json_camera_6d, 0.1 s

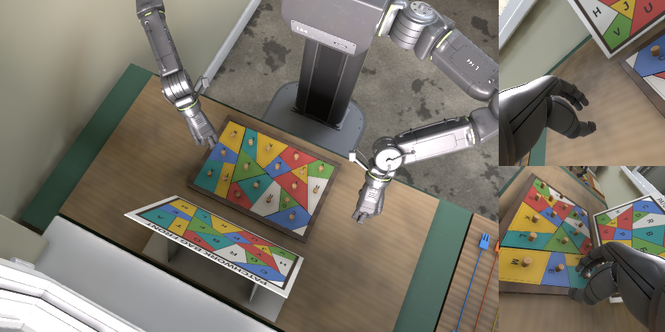R -121 -81 1313, 2 39 92, 58 75 -33, 26, tips 12 20 104, 20 59 105, 6 59 105, -8 33 55, -18 33 50. L 301 119 1224, 1 38 92, 29 -89 36, 27, tips 13 -20 105, 20 -59 105, 5 -59 105, -8 -34 56, -18 -33 50. Base. Camera 1280, -1 -38 -92
{"right": {"position": [-0.121, -0.081, 1.313], "rotation": [0.817, -0.535, 0.214, 0.576, 0.748, -0.329], "gripper": 0.026, "thumb": [0.012, 0.020, 0.104], "index": [0.020, 0.059, 0.105], "middle": [0.006, 0.059, 0.105], "ring": [-0.008, 0.033, 0.055], "little": [-0.018, 0.033, 0.050]}, "left": {"position": [0.301, 0.119, 1.224], "rotation": [-0.957, -0.262, 0.123, 0.289, -0.886, 0.362], "gripper": 0.027, "thumb": [0.013, -0.020, 0.105], "index": [0.020, -0.059, 0.105], "middle": [0.005, -0.059, 0.105], "ring": [-0.008, -0.034, 0.056], "little": [-0.018, -0.033, 0.050]}, "base": [0.000, 0.000, 0.000]}

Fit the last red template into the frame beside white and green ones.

{"right": {"position": [-0.189, -0.112, 1.328], "rotation": [0.816, -0.537, 0.213, 0.578, 0.750, -0.322], "gripper": 0.027, "thumb": [0.012, 0.020, 0.104], "index": [0.020, 0.059, 0.105], "middle": [0.006, 0.059, 0.106], "ring": [-0.008, 0.033, 0.054], "little": [-0.018, 0.033, 0.050]}, "left": {"position": [0.301, 0.119, 1.224], "rotation": [-0.957, -0.262, 0.123, 0.289, -0.886, 0.362], "gripper": 0.027, "thumb": [0.013, -0.020, 0.105], "index": [0.020, -0.059, 0.105], "middle": [0.005, -0.060, 0.105], "ring": [-0.008, -0.034, 0.055], "little": [-0.018, -0.033, 0.050]}, "base": [0.000, 0.000, 0.000]}
